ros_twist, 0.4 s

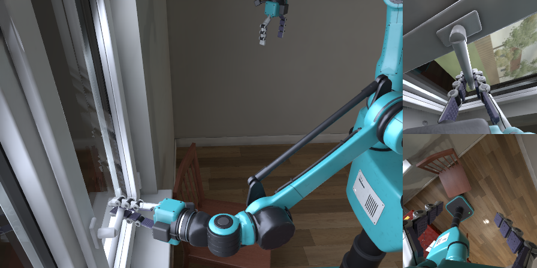R 375 -534 1439, 0 0 -100, -74 -67 0, 116. L 899 252 1328, 91 -41 -10, 1 -21 98, 16. Camera 733 756 1889, -4 -81 -58, -100 5 0

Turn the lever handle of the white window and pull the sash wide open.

right_twist: {linear: {x: 0.000, y: -0.002, z: -0.001}, angular: {x: 0.00, y: 0.00, z: 0.00}}
right_gripper: {position: 0.116}
left_twist: {linear: {x: -0.002, y: -0.003, z: 0.033}, angular: {x: -0.38, y: 0.01, z: 0.00}}
left_gripper: {position: 0.000}
